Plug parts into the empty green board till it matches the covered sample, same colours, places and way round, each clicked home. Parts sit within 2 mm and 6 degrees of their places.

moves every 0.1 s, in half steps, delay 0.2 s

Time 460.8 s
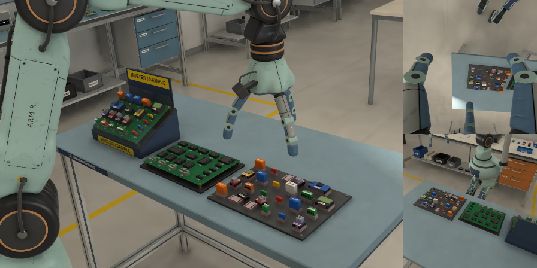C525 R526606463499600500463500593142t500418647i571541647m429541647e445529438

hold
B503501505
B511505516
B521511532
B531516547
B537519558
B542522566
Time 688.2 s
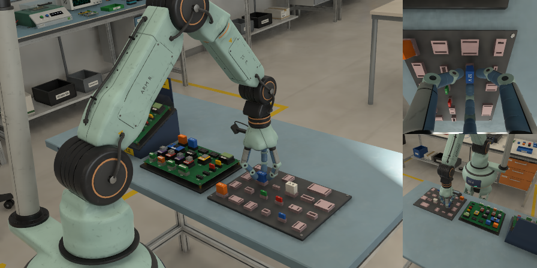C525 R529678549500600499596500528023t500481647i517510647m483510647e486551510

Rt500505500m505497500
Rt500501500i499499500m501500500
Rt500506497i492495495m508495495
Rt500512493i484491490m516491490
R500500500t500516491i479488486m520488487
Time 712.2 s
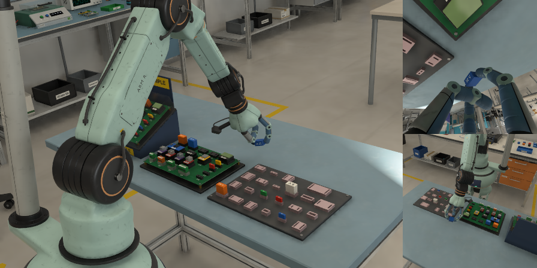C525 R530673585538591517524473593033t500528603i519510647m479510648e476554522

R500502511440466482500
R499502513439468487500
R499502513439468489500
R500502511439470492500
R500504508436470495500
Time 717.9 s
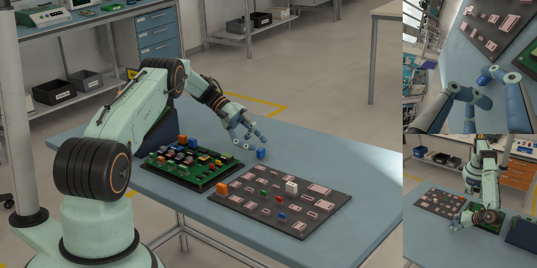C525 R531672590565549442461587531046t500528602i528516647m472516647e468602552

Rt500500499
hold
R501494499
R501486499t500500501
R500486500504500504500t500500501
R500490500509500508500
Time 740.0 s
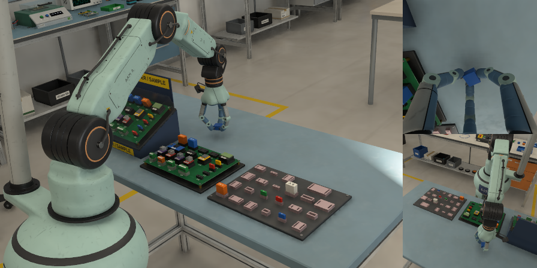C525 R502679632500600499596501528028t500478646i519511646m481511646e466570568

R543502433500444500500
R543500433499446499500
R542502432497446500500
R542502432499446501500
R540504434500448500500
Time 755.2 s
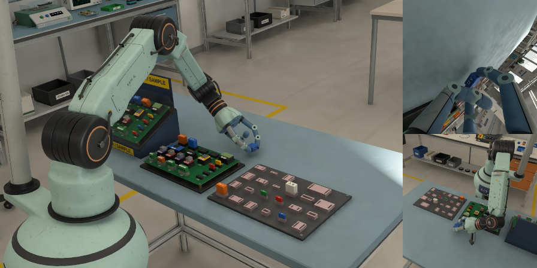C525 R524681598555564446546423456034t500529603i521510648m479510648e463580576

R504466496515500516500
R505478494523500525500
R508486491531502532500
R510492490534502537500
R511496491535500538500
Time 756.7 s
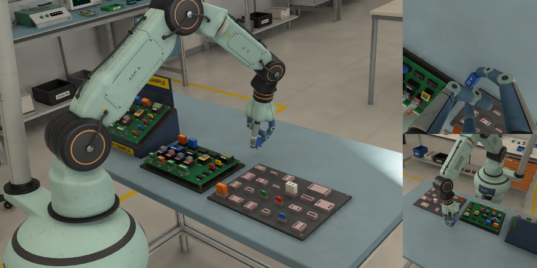C525 R528674594474594523567534434034t500529603i521510648m479510648e485563543

R505520494529500530500
R504524496521500522500
R503520497513500512500
R500512497506500505500
hold
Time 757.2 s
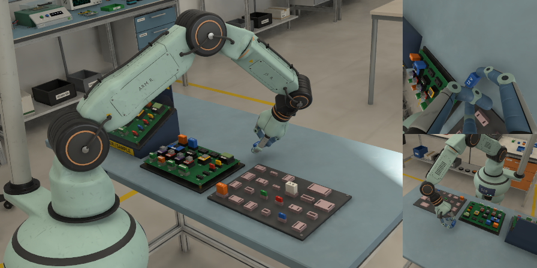C525 R529678593454578543556563445034t500529603i521510648m479510648e496574539

R500500500
hold
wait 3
R500502500
hold
R500506500
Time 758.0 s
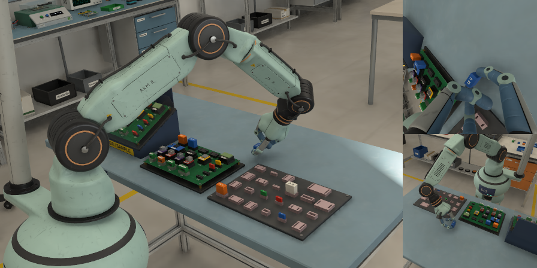C525 R529679593454577544555563446034t500529603i521510648m479510648e497575539

R500510500
R500510500
R500508500
hold
R500504500
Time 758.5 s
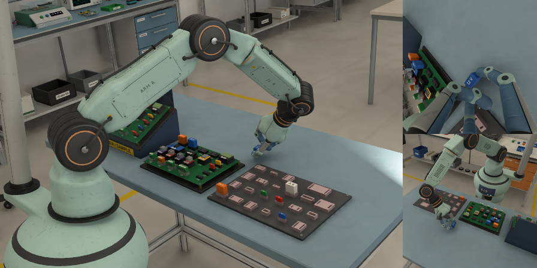C525 R529681593454577544555563446034t500529603i521510648m479510648e498576539

hold
hold
hold
hold
hold
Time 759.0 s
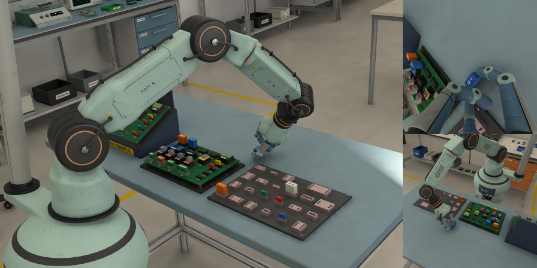C525 R529681593454577544555563446034t500529603i521510648m479510648e498577539

Ri503501499m497501499
hold
Ri502502499m498502499
Ri503503500m497503500
Ri503503500m497503500
Rt500500499i504503500m496503500
hold
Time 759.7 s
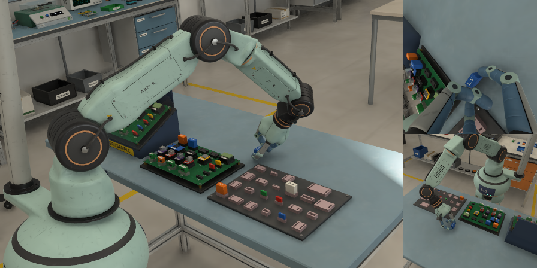C525 R529681593454577544555563446040t500529603i525513647m475513647e498576539

Ri502502500m498502500
hold
hold
Rt500500501
hold
Rt500500499
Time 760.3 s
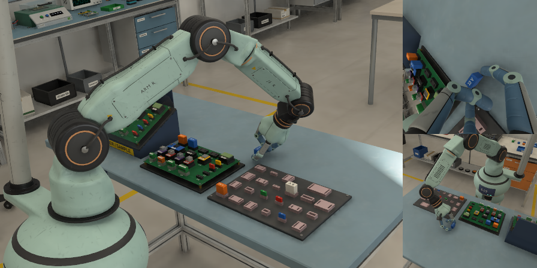C525 R529681593454577544555563446046t500529602i528516647m472516647e498576539

R500496500
R500490500t500499500
R500482500t500500501
R500476500t500500501
R500470500
R500466500
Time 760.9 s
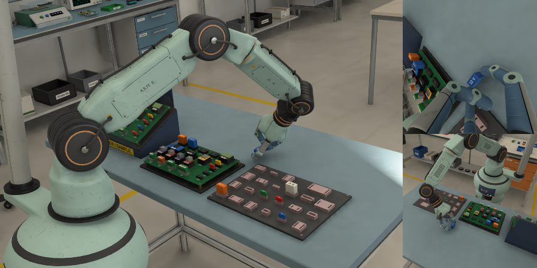C525 R529679593454577544555563446045t500528602i528516647m472516647e497574538

R499470499t500500499
R500480500
R500490500
Rt500500501
hold
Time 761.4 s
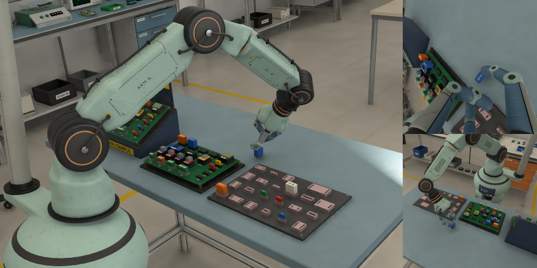C525 R529672593454577544555563446046t500529602i528516647m472516647e495570538

hold
R500492500
R500486500t500500499
R500488500497500497500
R499492501493500493500
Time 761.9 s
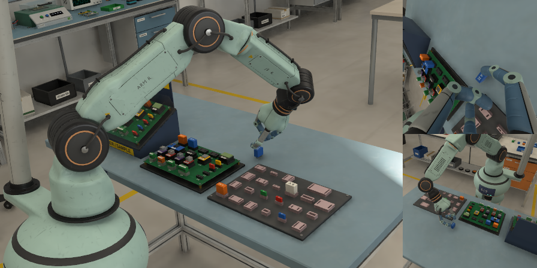C525 R529670593454577544555563446046t500529603i528516647m472516647e494570537

R499494501485500486500t500500501
R499498501479500478500t500500501
R499498501472500471500
R497498503468500467500
R499496504468500467500t500500499
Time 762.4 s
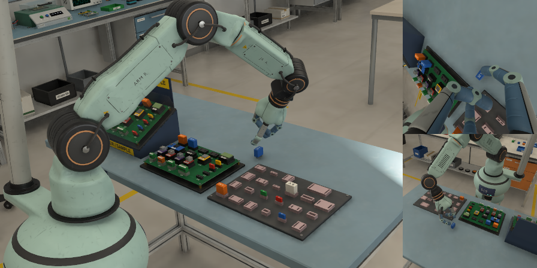C525 R529669592464587533562549439046t500529603i528516647m472516647e488563540

R499498504466500466500
R497502503469498468500
R497506503475498474500t500500501
R499512501482500481500
R499514501490500488500
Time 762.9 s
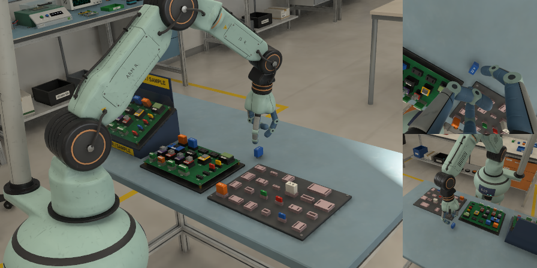C525 R530669592492600505572510431046t500529602i528516647m472516647e478557546

R500510503
Rt500500499
hold
hold
hold
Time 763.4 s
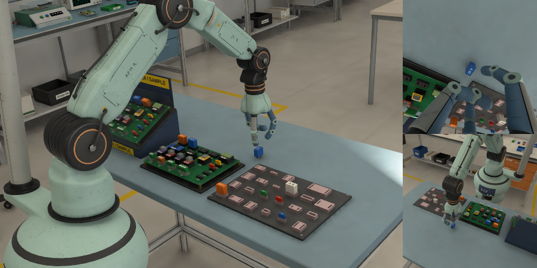C525 R530672593500600499572500431046t500529602i528516647m472516647e477557548

Rt500473532
Rt500438544i510506500m490506500
Rt500423535i521512500m479512500
Rt500437514i528516500m471516500
Rt500454504i532518500m468518500
Rt500466499i525514499m475514499
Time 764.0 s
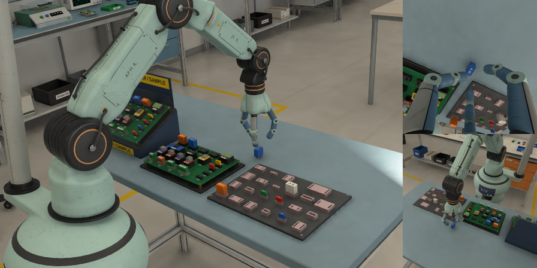C525 R530672593500600499572500431074t500461647i541524647m459524647e477557548

hold
Rt500491498m495503499
Rt500499500
Rt500499500
hold
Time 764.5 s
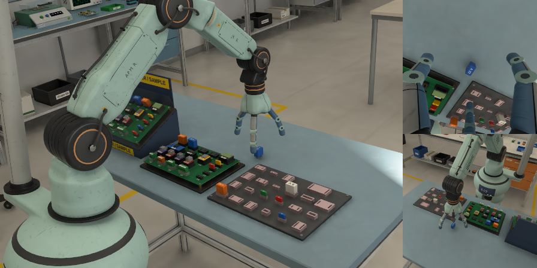C525 R530672593499600499572500431142t500418647i571541646m429541646e477557548

R499498499t500512500i489494500m511494500
R500494497500498500500
R501494499500488500500t500510499i490495499m509495499
R500496500500472500500t500506499i491495499m509495499
R500498500500454500500t500506500i490494500m510494500
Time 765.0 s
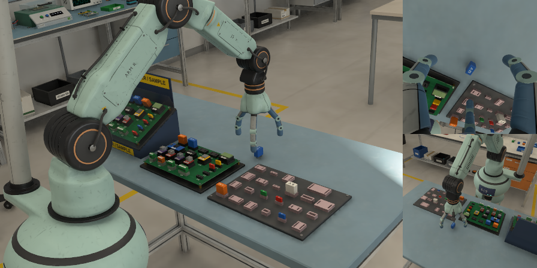C525 R530671592500600499573500432125t500430647i561535647m439535647e476557548

R501500501500438500500t500506500i489493500m511494500
R501500501500428500500t500506500i489493500m511494500
R500500500500422500500t500507500i489494500m511494500
R500500500500418500500t500508500i489494500m511494500
R500500500500418500500t500509500i489494500m510494500
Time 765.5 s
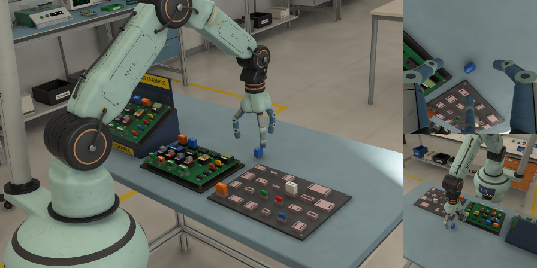C525 R530671592500600499598500479095t500439647i545526646m454527646e476557548

R503500500499418501500t500509500i490494500m510494500
R503498500500416500500t500509500i490494500m510494500
R500500500500418500500t500511500i490494500m510494500
R500500500500418500500t500512500i490494500m510494500
R501500501500418500500t500512500i494497500m509495500
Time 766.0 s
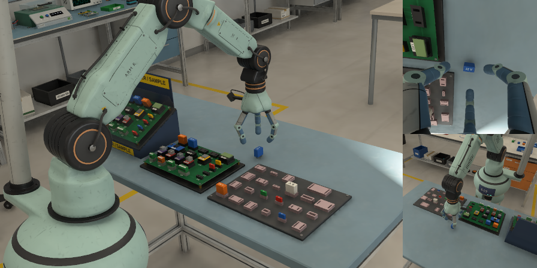C525 R530670592500600500584500554061t500453647i530517646m470518647e476557547

R501498501500418500500t500512500i496498500m504498500
R500500500500418500500t500512500i497498500m504498500
R501500499500420500500t500501499i497498499m503498499
R501504499500424500500t500503498i492495497m508495497
R500510500500430500500t500502500i499500500m501499500
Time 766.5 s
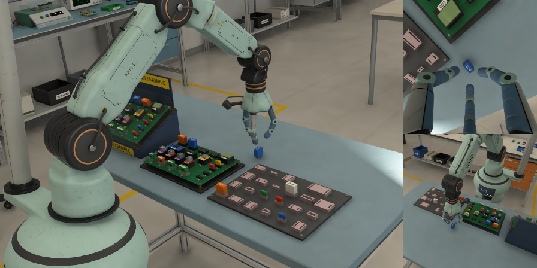C525 R530670592500600500523500597035t500472647i521512646m479512647e476557547

R500514500499446499500t500507499i497498499m503498499
R501516501499466499500t500508498i494497497m506497497
R501514501500482500500t500502501i502501501m497502501
Rt500499501i501500501m499501501
Rt500498502i505503503m495503503
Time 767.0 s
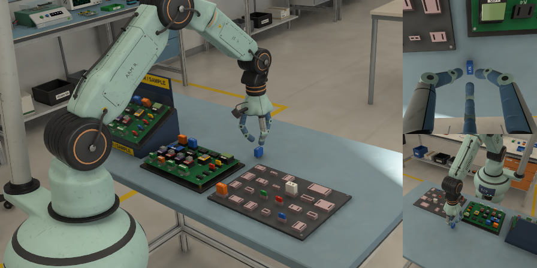C525 R531674592500600500473500596020t500479645i514508644m486508644e478559548

hold
hold
Ri501501500
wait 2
R500512500
R500524500501500499500m499500500
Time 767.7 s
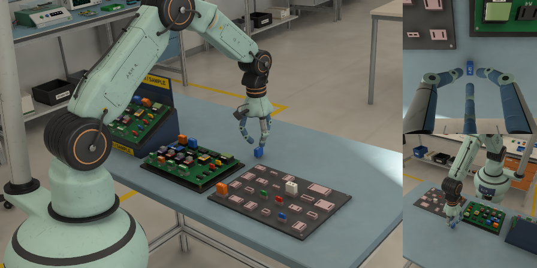C525 R531674592500600500472500596029t500477647i520511647m481511647e478559548

R500530500
R500530500
R499524499
R500514500
hold
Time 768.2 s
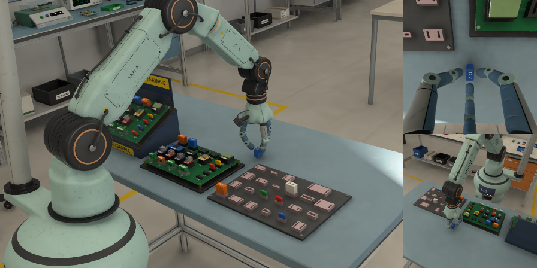C525 R531680592500600500472500596030t500477647i520511646m480511647e479562550

hold
hold
R500502500
R500504500
R500504500
hold
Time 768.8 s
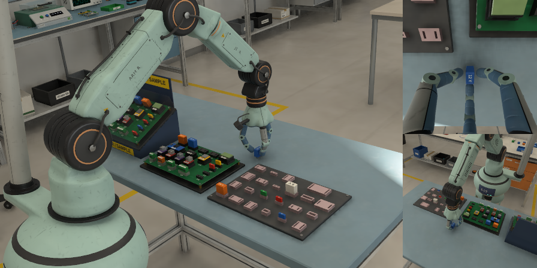C525 R531682592500600500472500596030t500477647i520511646m480511647e480563550

hold
Rt500506500i496498500m505497500
hold
Rt500506500i496497500m505497500
Rt500506500i496497500m505497500
Rt500506500i496497500m505497500
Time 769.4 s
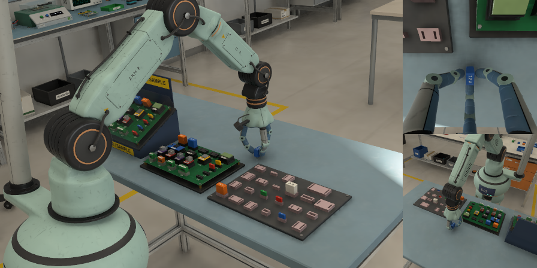C525 R531682592500600500472500596021t500482647i517510647m484509647e480563550

Rt500503499i497498499m504498498
Rt500507496i490494495m510494494
Rt500512492i484491490m516491489
Rt500515491i482489488m518489488
R500498500t500514492
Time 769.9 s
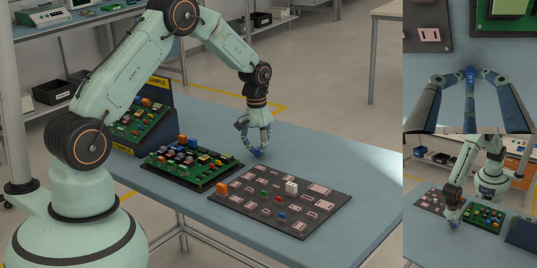C525 R531682592500600500472500596015t500485647i514508647m487507647e480563550

R500494500i482490489
R500486500t500514493m518490489
R499480499i482489489
R499478499t500515492i482489488
R500478500
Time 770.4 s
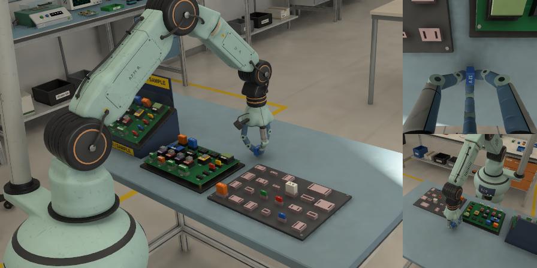C525 R531680592500600500472500596013t500486646i513508646m488507646e479561550

R501484501
R500490500
hold
R500498500
hold
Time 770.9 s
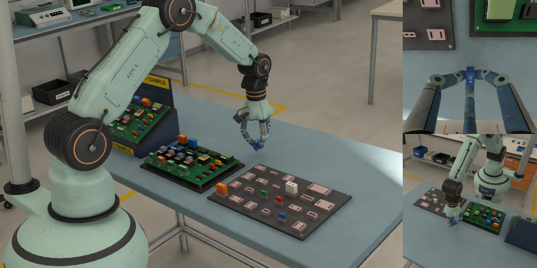C525 R531676592500600500472500596013t500486646i513508646m488507646e478559549

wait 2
R500492500
R497484500500502500500
R492476500500508500500
R482476502500518500500i482488488
R465484503501538501500
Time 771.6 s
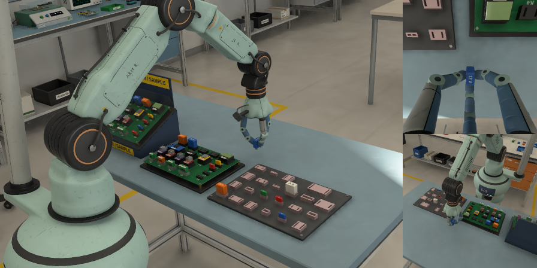C525 R530674592500600500473500596013t500486646i513508646m488507646e477557548

R449494504500554503500
R435498505500568503500
R425500507500578503500
R421500505500584503500
R421500505500584503500
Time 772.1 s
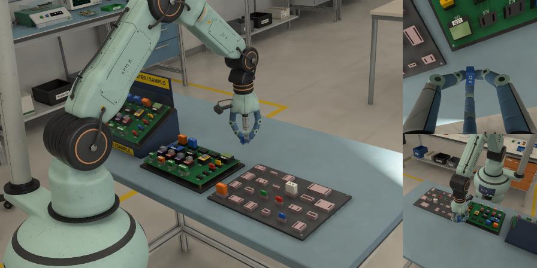C525 R517671593500600501520499598013t500486646i513508646m488507646e469551547

R422500507500584503500
R424500505500582503500
R431502504500574503500
R444506505500562503500
R461510504500544503500
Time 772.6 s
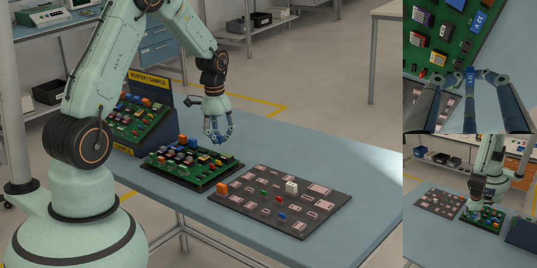C525 R496671595499600501583500556013t500486646i513508646m488507646e459545547

R476512502500526503500
R489508500501512501500
hold
hold
R500500500
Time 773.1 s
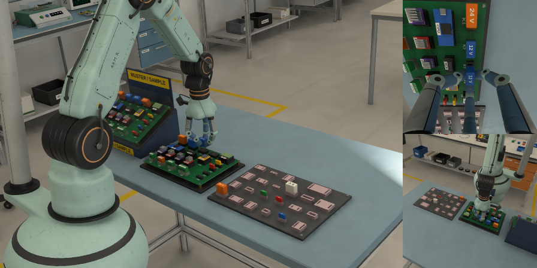C525 R488673596498600501596501529013t500486646i513508646m488507646e457544547

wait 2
R499506501
R499512501501502501500i482487487
R499512501
R500512500
R500514500
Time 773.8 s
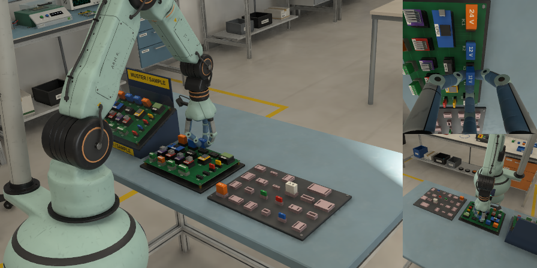C525 R488674596498600502596502528013t500486646i514508646m488507646e458545548

R500520500
R500526500
R499530501
R499524501i482490489m518490488
R500520500
